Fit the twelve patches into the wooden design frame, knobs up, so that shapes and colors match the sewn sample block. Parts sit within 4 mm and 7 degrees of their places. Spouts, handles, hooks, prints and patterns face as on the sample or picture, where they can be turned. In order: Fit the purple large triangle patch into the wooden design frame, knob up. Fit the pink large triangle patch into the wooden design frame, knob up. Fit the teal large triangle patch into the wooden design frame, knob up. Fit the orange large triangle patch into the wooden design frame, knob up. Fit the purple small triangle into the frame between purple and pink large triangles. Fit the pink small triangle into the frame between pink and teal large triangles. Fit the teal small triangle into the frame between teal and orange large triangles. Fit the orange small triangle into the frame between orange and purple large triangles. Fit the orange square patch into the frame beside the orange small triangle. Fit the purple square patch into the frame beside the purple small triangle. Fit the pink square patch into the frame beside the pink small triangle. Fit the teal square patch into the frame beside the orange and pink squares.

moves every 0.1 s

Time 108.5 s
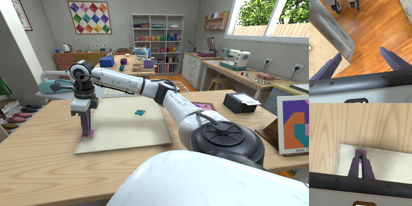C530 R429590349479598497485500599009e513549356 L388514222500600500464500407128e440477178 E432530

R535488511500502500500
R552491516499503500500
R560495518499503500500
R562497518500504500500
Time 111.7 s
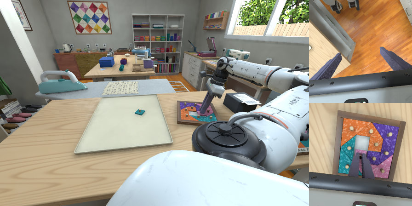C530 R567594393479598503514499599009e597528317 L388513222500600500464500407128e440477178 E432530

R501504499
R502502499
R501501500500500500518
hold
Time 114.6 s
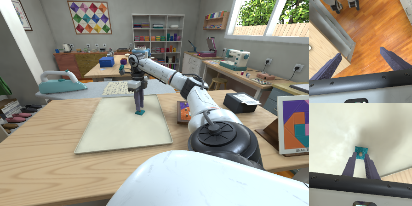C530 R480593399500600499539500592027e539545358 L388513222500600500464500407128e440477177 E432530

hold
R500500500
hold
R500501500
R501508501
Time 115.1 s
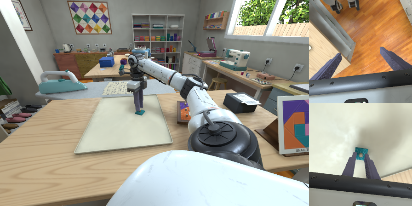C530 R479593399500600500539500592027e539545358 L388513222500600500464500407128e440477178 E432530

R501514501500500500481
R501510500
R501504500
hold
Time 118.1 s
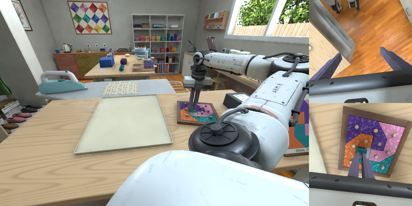C530 R555589394499600500599501489009e589521327 L388514222500600500464500407128e440477177 E432530

R509502499
R502500500500501499500
R500500500
hold
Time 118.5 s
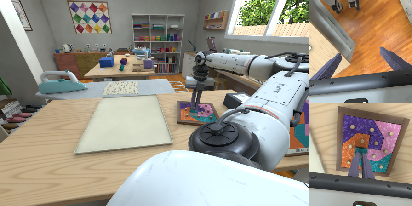C530 R556590394500600500599500486009e589520326 L388514222500600500464500407128e440477177 E432530

R500501500
R500506500
R500512500
R500513500
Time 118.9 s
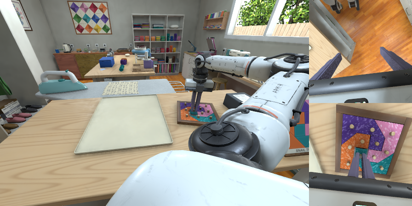C530 R556593394500600500599500487009e589521327 L388514222500600500464500407128e440477177 E432530

R500510500
R500506500
R500503500
R501502500
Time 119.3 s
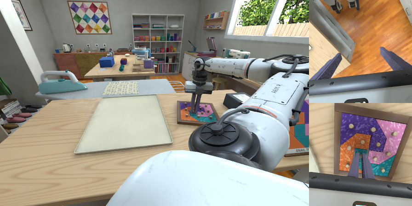C530 R556596394500600500599500487009e589521327 L388514222500600500464500407128e440477177 E432530

R500502500500500500518
hold
hold
hold
hold
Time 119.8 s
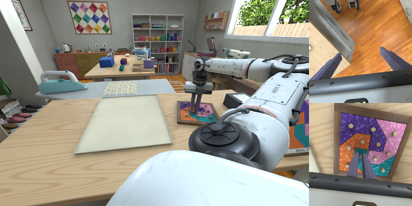C530 R556596394500600500599500487023e589521327 L388514222500600500464500407128e440477177 E432530

R500500500
hold
hold
R501490500
R502477500500500500540
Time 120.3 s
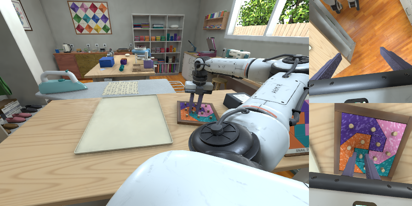C530 R556594394500600500599500487027e589521327 L388514222500600500464500407128e440477177 E432530

R504463499500500500540e500494497
R506452498500500500540e499492498
R508449497499500500540
R509452497499500500540
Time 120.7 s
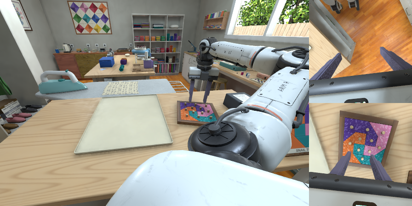C530 R559575393500600500599500487071e589517325 L388513222500600500464500407128e440477178 E432530

R507467498500500500540
R505482499500500500537
R503493500
hold
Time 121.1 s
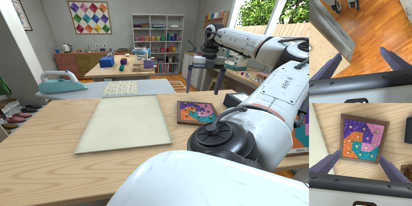C530 R561564393500600500599500486128e588513325 L388513222500600500464500407128e440477178 E432530

hold
hold
hold
hold
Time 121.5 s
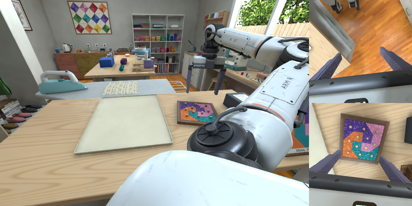C530 R561565393500600500599500487128e588513325 L388513222500600500464500407128e440477178 E432530

hold
hold
hold
hold
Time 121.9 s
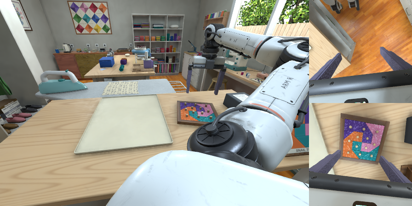C530 R561565393500600500599500487128e588513325 L388513222500600500464500407128e440477178 E432530

done
